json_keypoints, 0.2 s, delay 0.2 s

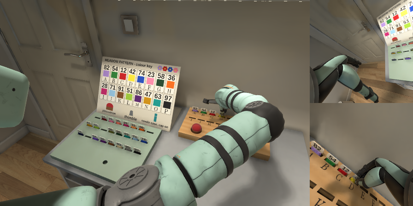R 555 -648 57, 8 -1 -100, 76 -64 7, 1, tips 12 33 105, 19 45 106, 4 47 105. L 447 123 344, 0 1 -100, -98 -19 0, 81, tips 13 10 103, 18 -89 104, 3 -90 105. Base. Camera -72 -242 639, 80 -12 -59, -18 -98 -5
{"right": {"points": [545.4, -647.0, 176.2, 547.6, -641.8, 55.9, 563.4, -655.1, 57.4], "thumb": [12.0, 32.9, 104.6], "index": [19.1, 45.5, 105.5], "middle": [4.4, 46.9, 104.8]}, "left": {"points": [446.6, 122.1, 464.3, 397.2, 113.4, 344.2, 496.1, 132.2, 344.3], "thumb": [12.7, 10.3, 103.3], "index": [17.8, -89.0, 104.3], "middle": [3.4, -89.5, 105.3]}, "base": [0.0, 0.0, 0.000]}

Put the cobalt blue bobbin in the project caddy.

{"right": {"points": [540.3, -634.0, 198.7, 537.6, -624.7, 77.9, 563.2, -646.1, 80.3], "thumb": [12.5, 26.9, 104.5], "index": [19.1, 52.5, 105.5], "middle": [5.4, 52.0, 105.7]}, "left": {"points": [446.5, 122.3, 464.3, 397.1, 113.5, 344.3, 496.0, 132.3, 344.4]}}
